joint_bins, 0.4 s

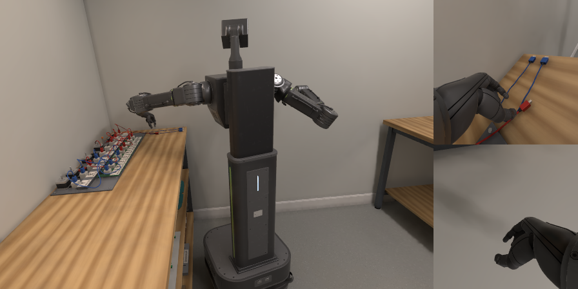R joints -49 37 61 133 68 -48 -58, 344 -496 138, 51 -52 -68, 78 61 12, 17, tips 13 19 104, 13 60 105, 5 36 62, -8 34 55, -18 33 50. L joints 75 52 -83 49 123 -63 -51, 608 379 58, -13 -16 -98, -77 64 -1, 13, tips 13 -21 105, 13 -58 105, 6 -36 62, -8 -33 56, -18 -33 50. Torso joints 688. Base. Camera -1099 488 526, 89 -29 -36, -33 -94 -6

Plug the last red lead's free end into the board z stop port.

128 128 128 128 128 128 128 51 128 128 128 128 128 128 128 128 128 128 128 128 128 128 128 121 130 129 131 133 133 142 43 128 128 128 128 128 128 128 128 128 128 128 128 128 128 128 128 128 128 128
